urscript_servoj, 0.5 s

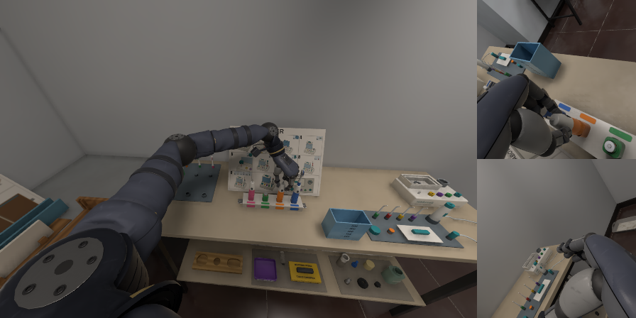R joints -36 31 77 129 99 -57 54, 339 -470 290, 71 67 -21, 69 -72 3, 96, tips 15 -12 123, 21 106 124, 4 106 125, -13 107 122, -28 104 102. L joints 85 39 -87 71 119 -73 -70, 589 170 110, 1 2 -100, 10 99 2, 8, tips 19 -31 124, 15 -62 125, 7 -45 63, -10 -43 56, -22 -42 51. Torso joints 642. Base. Head 36 36. Camera 122 51 569, 66 47 -59, 58 -81 0
servoj([-0.6308, 0.5451, 1.3414, 2.2585, 1.7215, -0.9892, 0.9341]) # right
rq_move(0) # right
set_thumb([0.015, -0.012, 0.123]) # right
set_index([0.021, 0.106, 0.124]) # right
set_middle([0.004, 0.106, 0.125]) # right
set_ring([-0.013, 0.107, 0.122]) # right
set_little([-0.028, 0.104, 0.102]) # right
servoj([1.4759, 0.6763, -1.5164, 1.2368, 2.0781, -1.2781, -1.2157]) # left
rq_move(235) # left
set_thumb([0.019, -0.031, 0.124]) # left
set_index([0.015, -0.062, 0.125]) # left
set_middle([0.007, -0.045, 0.063]) # left
set_ring([-0.010, -0.043, 0.056]) # left
set_little([-0.022, -0.042, 0.051]) # left
set_torso([0.642])
set_base([0.000, 0.000, 0.0000])
set_head([0.6209, 0.6271])

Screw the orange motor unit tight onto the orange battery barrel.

servoj([-0.6300, 0.5454, 1.3405, 2.2571, 1.7217, -0.9891, 0.9339]) # right
servoj([1.4663, 0.5924, -1.4895, 1.0977, 2.1081, -1.4506, -1.4469]) # left
rq_move(255) # left
set_thumb([0.014, -0.049, 0.118]) # left
set_index([0.019, -0.043, 0.118]) # left
set_ring([-0.011, -0.042, 0.056]) # left
set_little([-0.021, -0.042, 0.050]) # left
set_base([0.000, 0.000, 0.0004])
set_head([0.6198, 0.6272])
